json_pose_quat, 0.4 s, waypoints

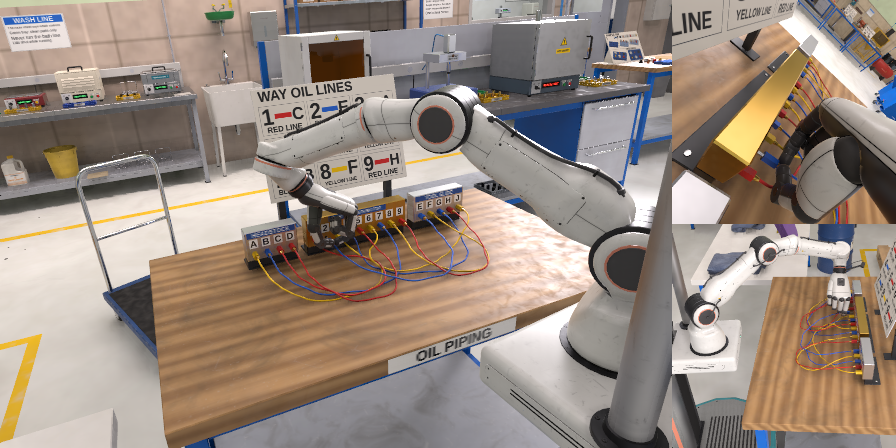R 677 205 46, -4 0 -100, -7 -100 0, 0, tips 24 56 155, 27 75 157, 10 64 90, -15 61 80, -31 59 73. Base. Camera -291 678 590, 82 -41 -41, -47 -88 -6
{"arm": {"position": [0.677, 0.205, 0.046], "rotation": [0.000, 0.999, -0.035, -0.022], "gripper": 0.000, "thumb": [0.024, 0.056, 0.155], "index": [0.027, 0.075, 0.157], "middle": [0.010, 0.064, 0.090], "ring": [-0.015, 0.061, 0.080], "little": [-0.031, 0.059, 0.073]}, "base": [0.000, 0.000, 0.000]}

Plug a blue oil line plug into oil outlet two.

{"arm": {"position": [0.688, 0.204, 0.047], "rotation": [0.000, 0.999, -0.034, -0.022], "thumb": [0.025, 0.065, 0.151], "index": [0.028, 0.067, 0.153], "little": [-0.031, 0.059, 0.072]}}
